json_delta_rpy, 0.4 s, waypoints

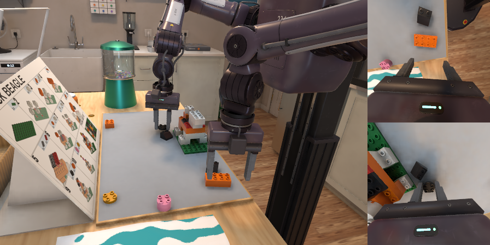R 455 -92 33, 0 0 -100, 94 -35 0, 30. L 371 271 74, 0 0 -100, -97 26 0, 76. Base. Camera 614 698 410, -26 -87 -41, -96 27 5

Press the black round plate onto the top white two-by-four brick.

{"right": {"position": {"x": -20.8, "y": 32.1, "z": 80.8}, "rotation": {"roll": 0.1, "pitch": -0.2, "yaw": 4.9}, "grip": 0.00}, "left": {"position": {"x": -0.5, "y": -0.4, "z": 0.3}}}
